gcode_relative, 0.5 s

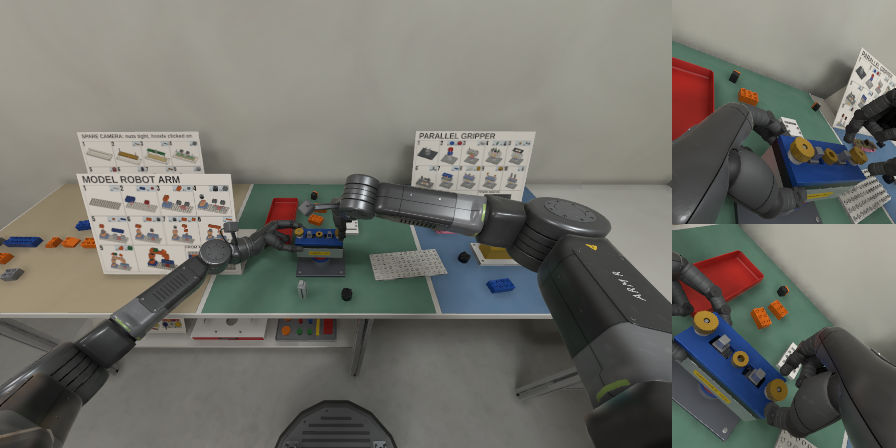R 526 -7 994, 0 1 -100, 98 20 0, 21, tips 15 22 124, 15 72 125, 6 43 74, -10 40 66, -21 39 59. L 527 105 954, -1 -94 -34, -100 1 0, 51, tips 15 -14 124, 24 -80 126, 6 -80 125, -10 -43 56, -22 -42 51. Base. Head 0 45. Camera 75 1 1471, 71 0 -71, 0 -100 0

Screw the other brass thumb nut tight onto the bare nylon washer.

T1 G91 G1 X-0.3 Y-0.3 Z36.2 A0.0 B0.0 C0.0 S21.2
T2 G91 G1 X0.0 Y0.0 Z0.0 A0.0 B0.0 C0.0 S36.6
T2 M100 (thumb) -3.0 20.8 9.3
T2 M100 (index) 1.4 -11.3 2.6
T2 M100 (middle) 0.2 -10.7 3.8
